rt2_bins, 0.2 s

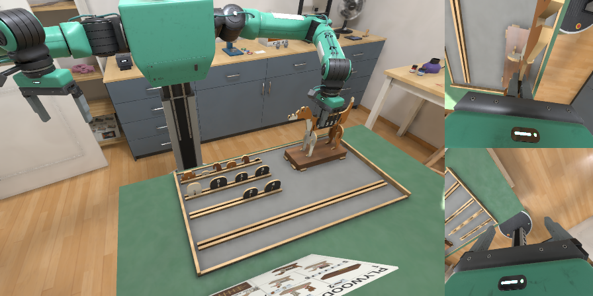R 427 -348 391, -1 0 -100, -39 -92 0, 110. L 462 484 196, 0 0 -100, -100 0 0, 6. Base. Camera 1040 -106 687, -74 23 -64, 32 95 -3

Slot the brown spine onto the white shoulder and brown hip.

0 128 128 128 128 128 128 0 128 128 124 128 128 128 255 128 128 128
